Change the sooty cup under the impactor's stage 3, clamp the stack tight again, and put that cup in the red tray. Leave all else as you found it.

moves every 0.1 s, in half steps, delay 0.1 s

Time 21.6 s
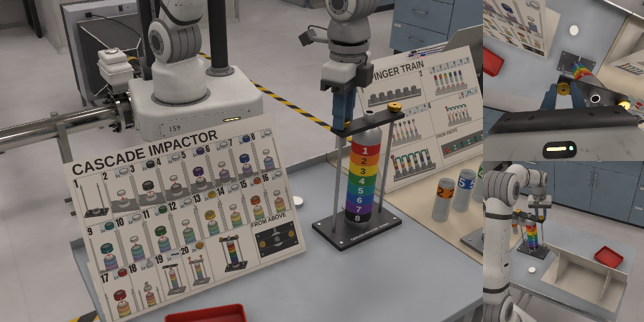C531 R544606456500600500560500580026e490505520

R500498500500450500500
R500498500500404500500
R500496500498380500500
R500494500498376500500
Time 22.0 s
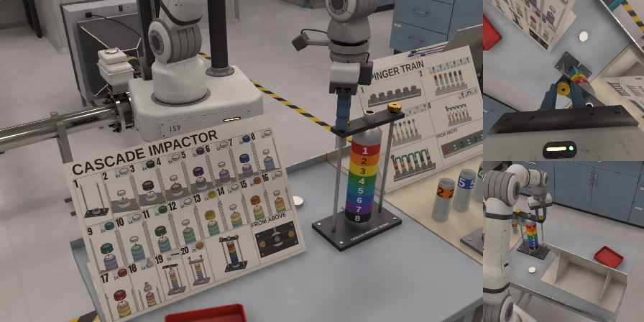C531 R544606456500600500518500598026e490505520

R500494500498376500500
R500492500498376500500
R500492500498376500500
R500492500498376500500
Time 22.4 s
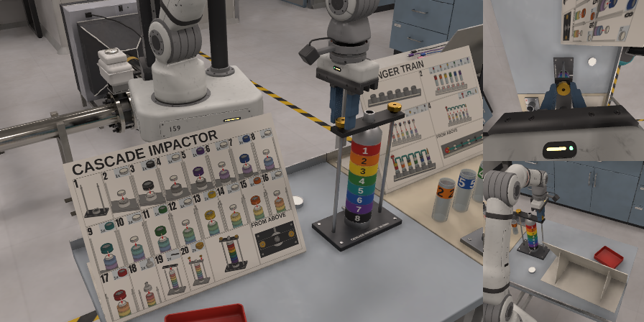C531 R544606456500600501435499576026e490505520

R500492500496376499500
R500492500496376499500
R500492500498376500500
R500492500498374500500
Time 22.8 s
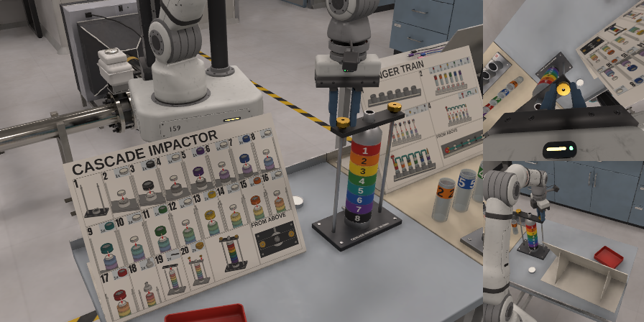C531 R544605456500600500400500496026e490505520

R500492500498374500500
R500492500498376500500
R500492500498376500500
R500492500498376500500
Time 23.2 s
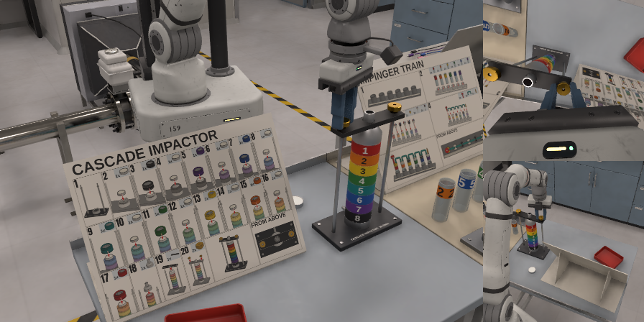C531 R544605456500600501441500419026e490505520

R500492500498376500500
R500492500498376500500
R500492500498376500500
R500492500496374499500
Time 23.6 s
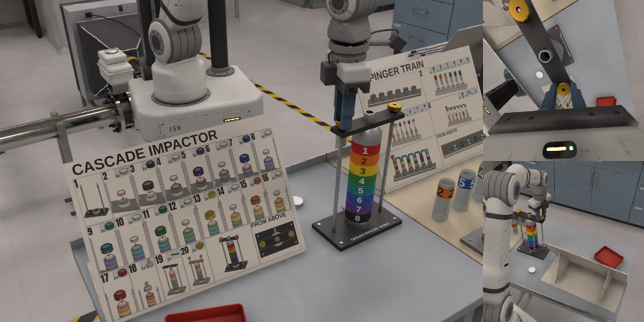C531 R544605456500600501526501403026e490505520

R500492500496374499500
R500492500498376500500
R500492500498376500500
R500492500498376500500
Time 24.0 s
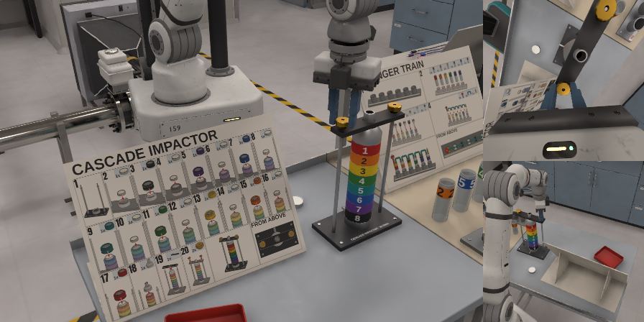C531 R544605456500600501592501460026e490505520

R500492500498376500500
R500492500498384500500
R500494500498424500500
hold
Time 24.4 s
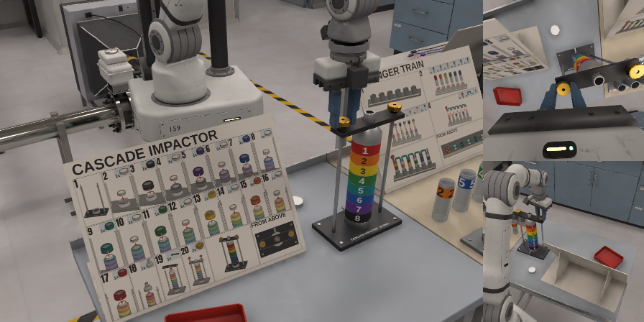C531 R544605456500600501591500542026e490505520

hold
hold
R500494500498500500511
R500494500498508500500
R500494500500550498500
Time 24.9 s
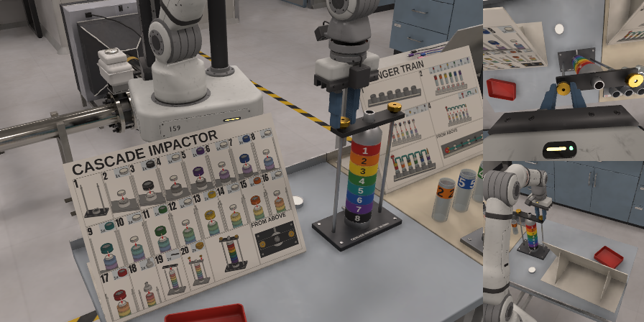C531 R544605456500600500588500547028e490505520

R498500502500596498500
R498504500500620500500
R500504502502624500500
R500504502502624500500
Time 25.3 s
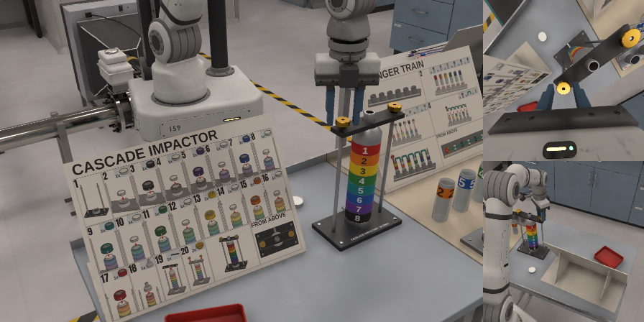C531 R544605456500600500598500481037e490505520

R500504500502626500500
R500502500500626500500
R500500500500624498500
R500500502500624498500
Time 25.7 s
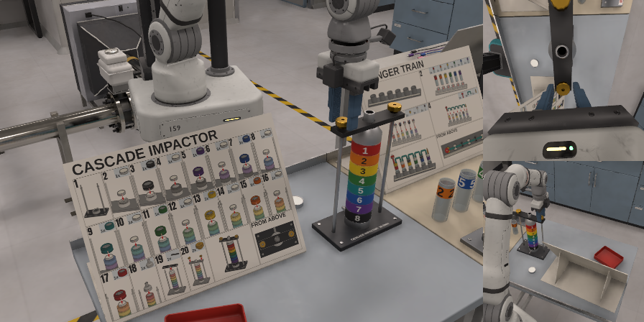C531 R544605456500600500546500411037e490505520

R498500500502624500500
R500498500502624500500
R500498500500624498500
R500500502500624498500
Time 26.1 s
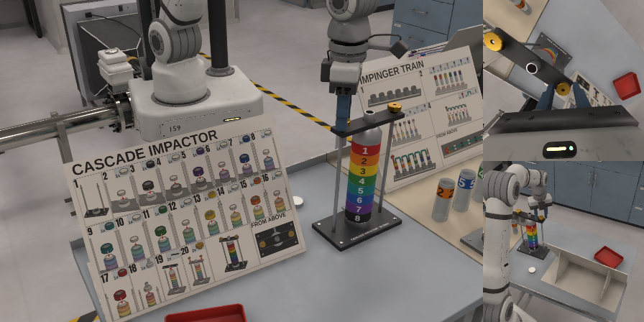C531 R544605456500600500459500409037e490505520

R500500502502624500500
R500500500502624500500
R500500500500624498500
R500498500500624498500
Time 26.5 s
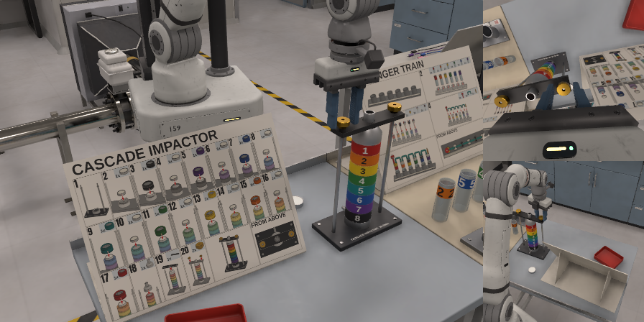C531 R544606456500600500403500474037e490505520

R500498500502624498500
R500500500502624500500
R500500500500624500500
R500500500500624500500
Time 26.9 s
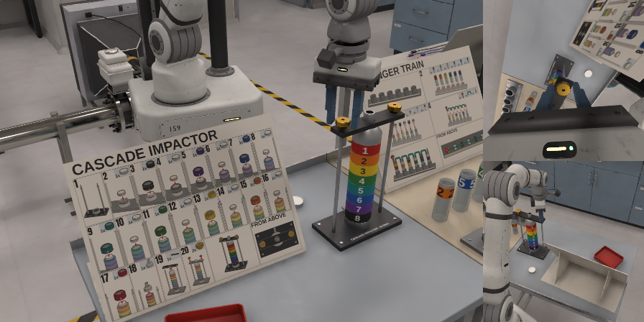C531 R544605456500600500414500550037e490505520

R500500500500624498500
R500500500500626498500
R500498500500626498500
R500498502502624500500
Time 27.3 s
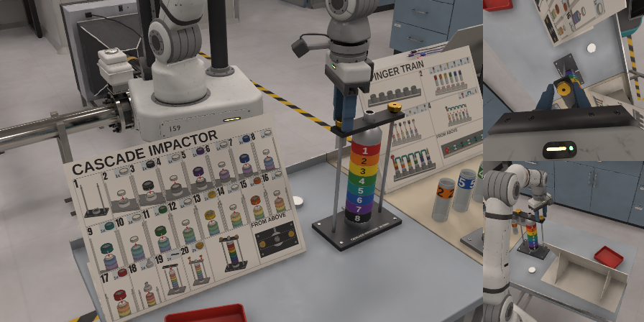C531 R544605456500600500497500600037e490505520

R500500500502616500500
R500500500500574500500
hold
R500498502500504500500
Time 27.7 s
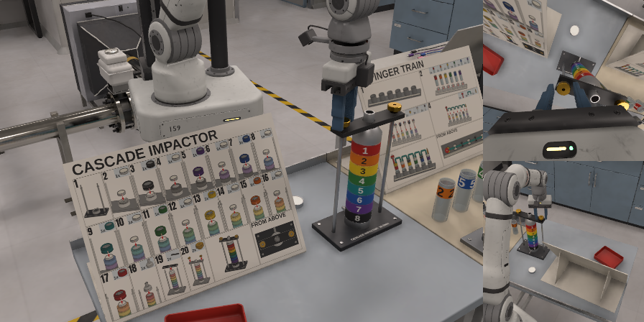C531 R544605456500600500558500582037e490505520

R500500500
R500500500500500500463
hold
hold
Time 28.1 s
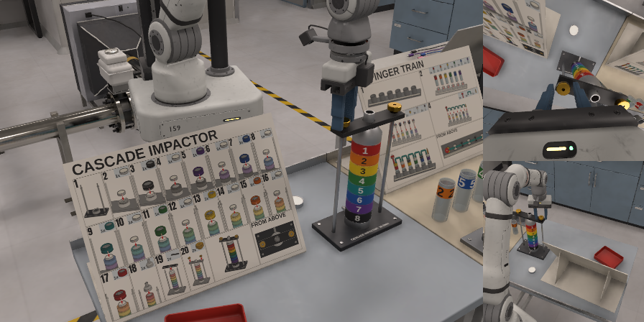C531 R544605456500600500560500580033e490505520

hold
R500500500
hold
R500500500500492500500
R500498500500450500500
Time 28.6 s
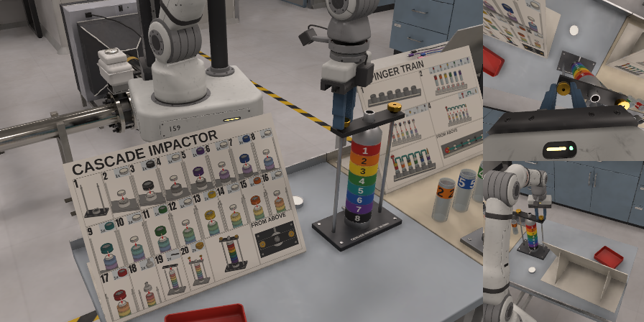C531 R544605456500600500559500580027e490505520

R500498500500404500500
R500496500498382500500
R500496500498376500500
R500494500498376500500
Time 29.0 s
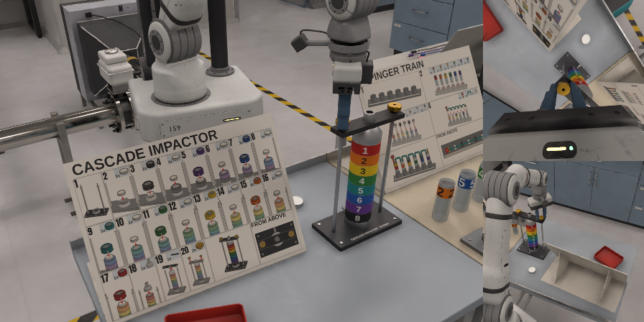C531 R544605456500600500507500600027e490505520

R500492500498376502500
R500492500498376502500
R500492500498374500500
R500492500498376500500
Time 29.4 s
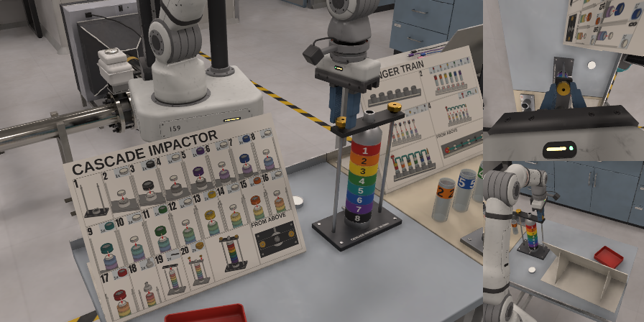C531 R544605456500600500435499576027e490505520

R500492500498376500500
R500492500498376500500
R500492500500376500500
R500492500498376500500
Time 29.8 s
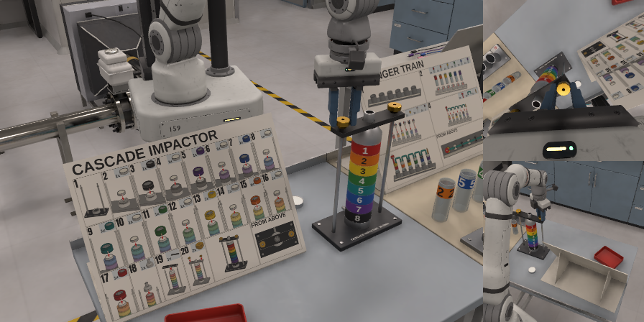C531 R544605456500600500401500485026e490505520

R500492500498374500500
R500492500498374500500
R500492500498376502500
R500492500498376502500
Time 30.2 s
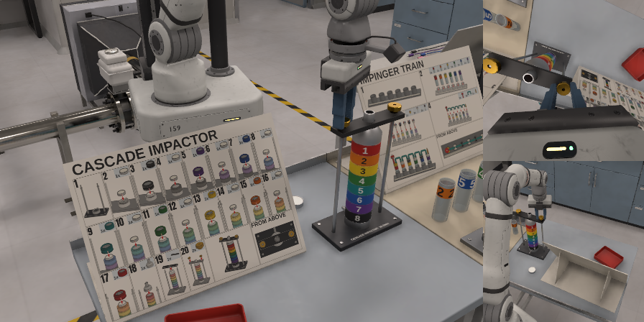C531 R544605456500600500451500413026e490505520

R500494500498376500500
R500494500498376500500
R500494500498376500500
R500494500498374502500
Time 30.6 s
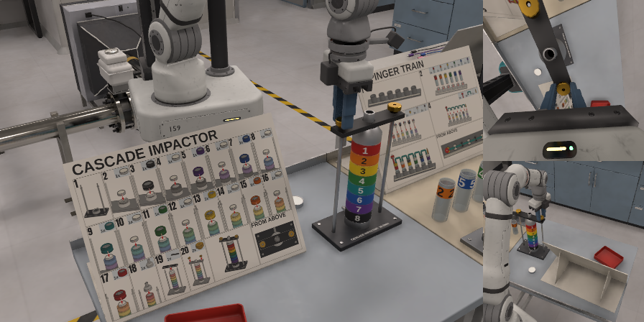C531 R544605456500600500537500407026e490505520

R500494500498374500500
R500494500498376500500
R500494500498376500500
R500494500498376500500
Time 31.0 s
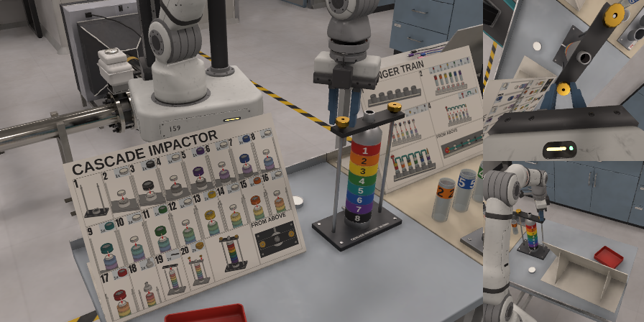C531 R544605456500600501592500461026e490505520

R500494500498384500500
R500494500498426500500
R500494500498470500500
hold
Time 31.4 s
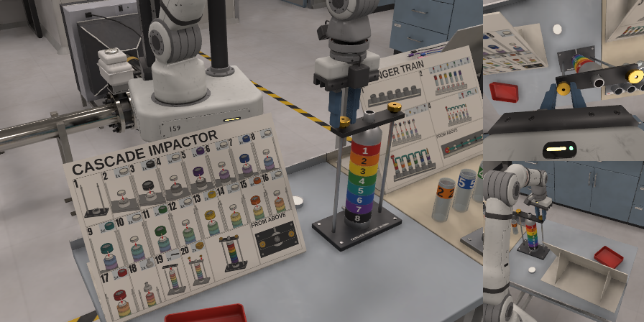C531 R544605456500600500590500545026e490505520

hold
R500494500500500500511
R500494500500510500500
R500494500500552498500
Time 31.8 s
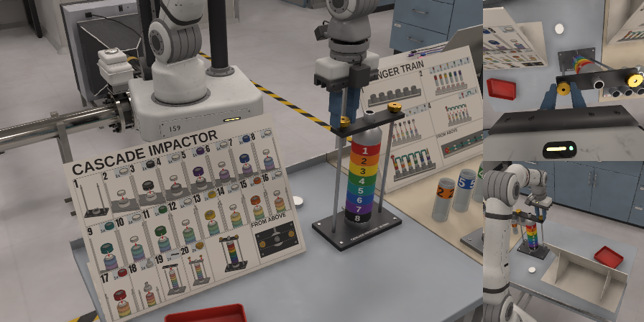C531 R544605456500600500588500547026e490505520

R500496500500596498500
R500496500500618500500
R500500500500624500500
R500504502502624498500
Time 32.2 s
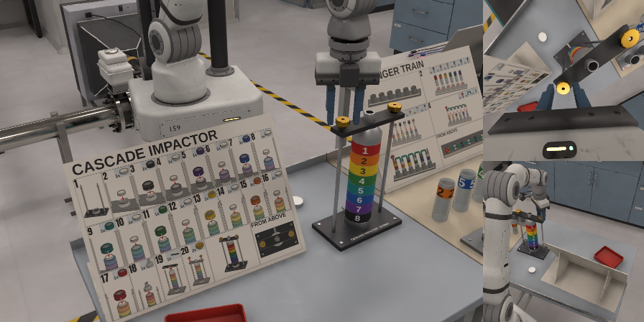C531 R544604456500600500598500481037e490505520

R498504502502624498500
R498502500502624500500
R500502500500624500500
R502500500500624500500
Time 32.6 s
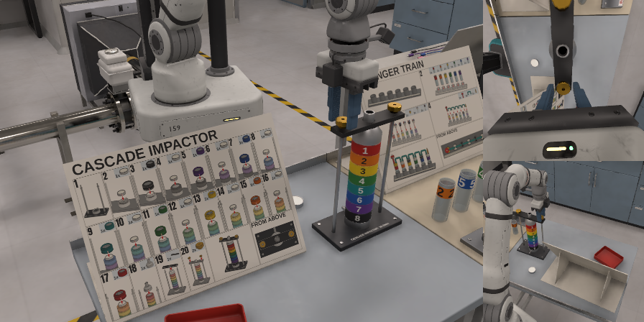C531 R544605456500600500547500411037e490505520

R500500502502626498500
R498500502502626498500
R498500500502624500500
R500498500500624500500
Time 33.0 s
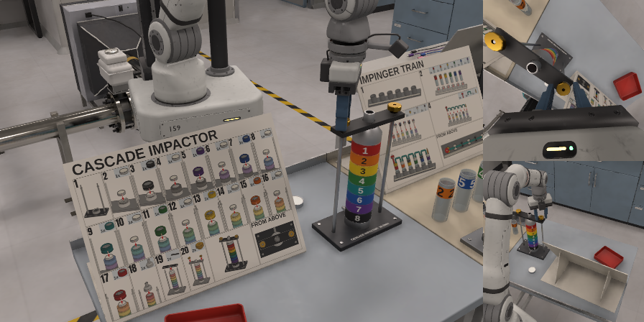C531 R544605456500600500459500409037e490505520

R502498500500624500500
R500500500500624498500
R500500500502624498500
R498500500502624498500
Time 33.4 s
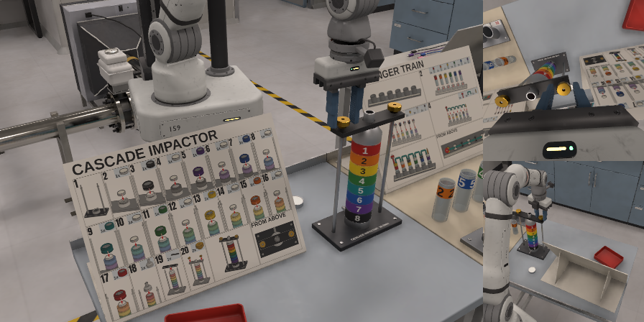C531 R544605456500600500403500475037e490505520

R500498500502624500500
R500500502500624500500
R500500502500624500500
R500500500500624498500
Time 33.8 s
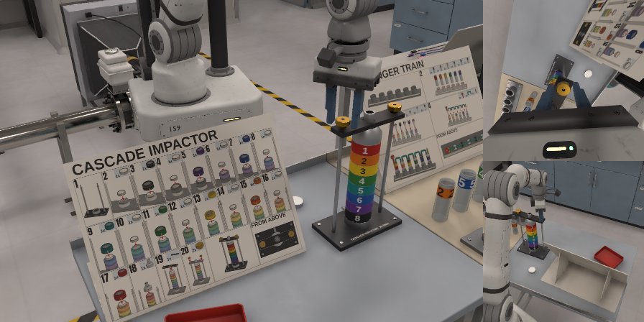C531 R544605456500600500420500560037e490505520

R500498500500624498500
R500500500500624498500
R500498500502624500500
R500498500502624500500
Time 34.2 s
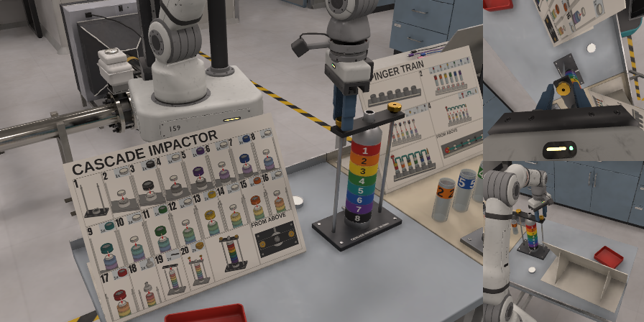C531 R544605456500600500496500600037e490505520

R500500500500616500500
R500500500500576500500
hold
R500500500
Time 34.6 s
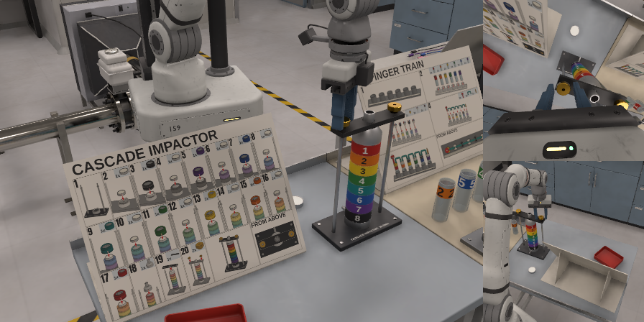C531 R544605456500600500559500581037e490505520

hold
R500500502500500500463
hold
hold
hold
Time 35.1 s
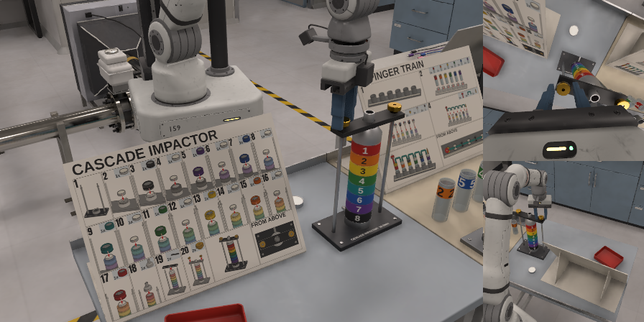C531 R544605456500600500560500580031e490505520

hold
hold
R500498500500492500500
R500498500498450500500
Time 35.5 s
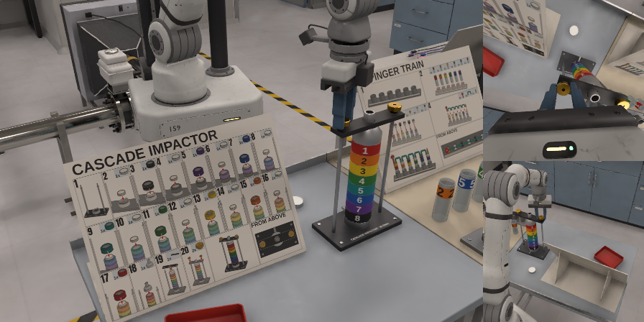C531 R544605456500600500560500580027e490505520

R500496500498404500500
R500496500498380500500
R500494500498376500500
R500494500498376500500
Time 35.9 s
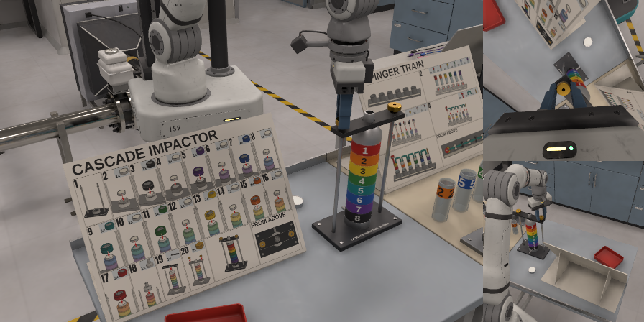C531 R544605456500600500507500600027e490505520

R500492500498376500500
R500492500498376500500
R500492500498376500500
R500492500498376500500
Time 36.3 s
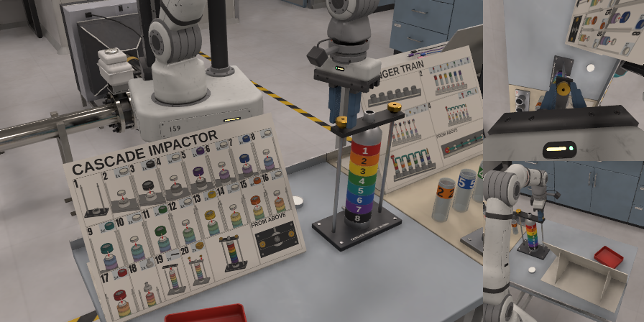C531 R544605456500600501419499559027e490505520

R500492500496376499500
R500492500496376499500
R500492500498374500500
R500496500500374502500
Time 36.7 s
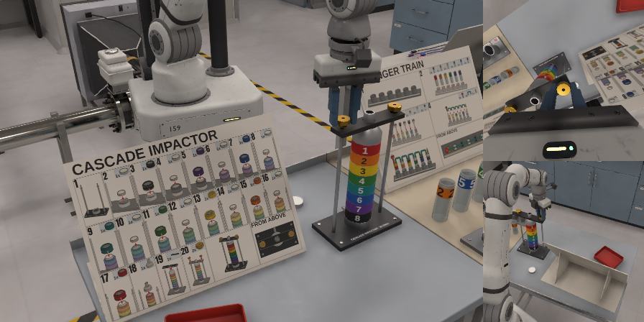C531 R544605456500600500401500485027e490505520

R500502500500376502500
R500502502500376500500
R500500500500384500500
R498500500500426500500
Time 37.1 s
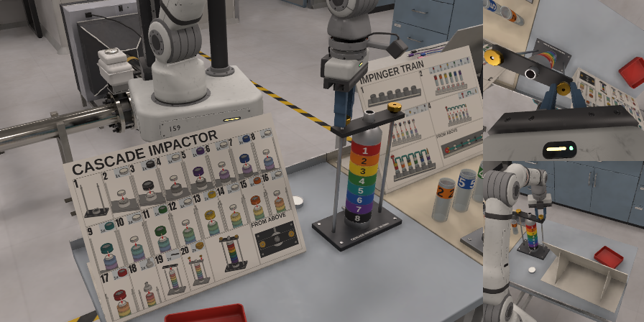C531 R544604456500600500460500408027e490505520

R500500500500470500500
hold
hold
R498486502
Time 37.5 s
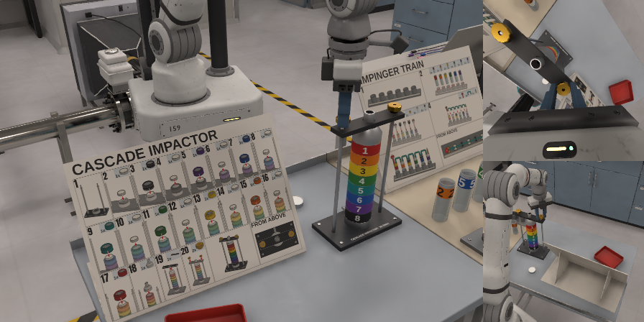C531 R544604456500600500482500402027e490505520

R495472505
R486468524498504500500
R474474546500506500500
R457486574500516500500
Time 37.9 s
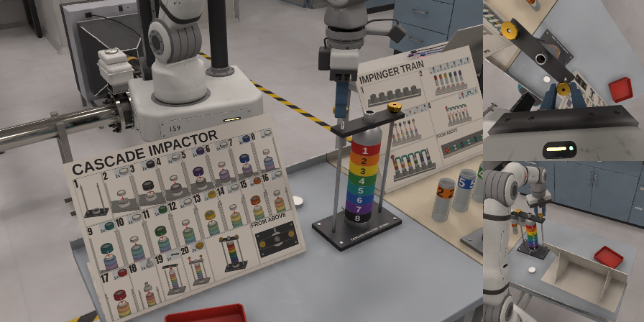C531 R543600458500600500481500402027e487503523

R448500593500526500500
R455526600500532500500
R472552595502534500500
R495582578502536500500
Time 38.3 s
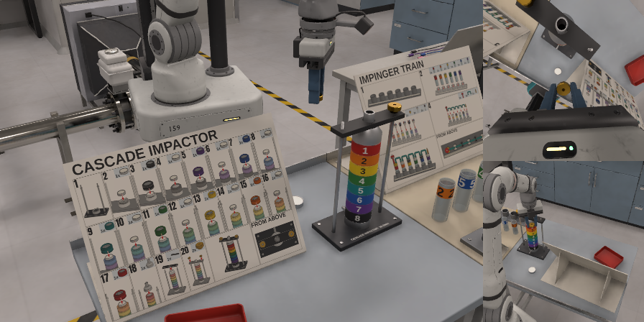C531 R534600476501600499465499406027e478495536

R512598563502538500500
R526608551502538500500
R533612542502538500500
R534614536500540500500
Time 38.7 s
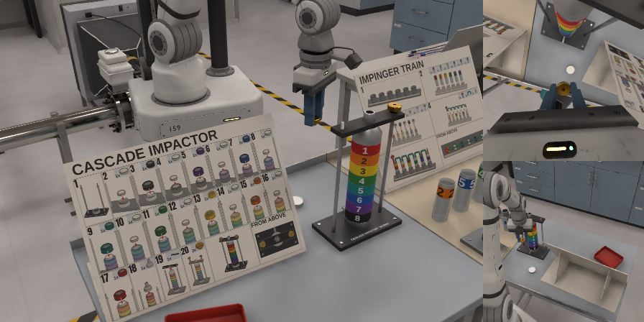C531 R535620490500600500442500419027e484497535

R532614536500540498500
R531614534500538498500
R529616531500534498500
R524614526500526498500
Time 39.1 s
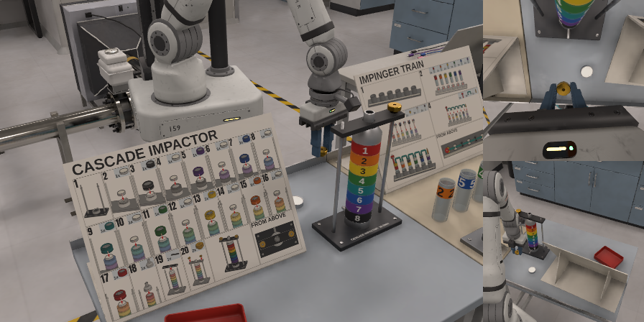C531 R543647498499600500419500441027e501507528

R519608519500516500500
R510586512
R505564505
R500542502500500498500
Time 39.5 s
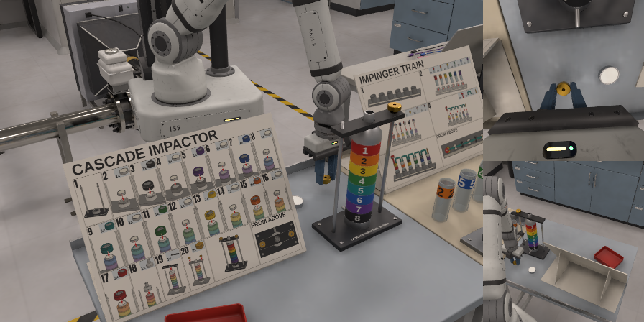C531 R546668502499600500414499449027e516521522

R500528500
R500514498
hold
hold
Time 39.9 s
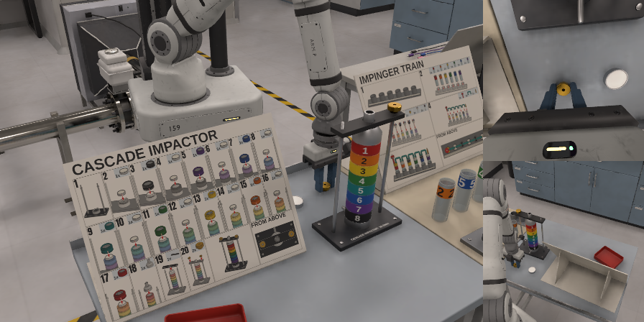C531 R546672502500600500414500450027e520526520

R500506498500500500515
R500504498
R500502498
R500498498
R500478500
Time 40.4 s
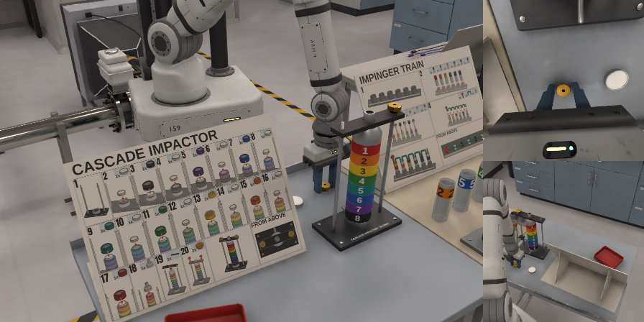C531 R546673502500600500414500450040e520526520

R500456502500504500500
R504426501500516500500
R506402499500534500500
R511390498500562500500
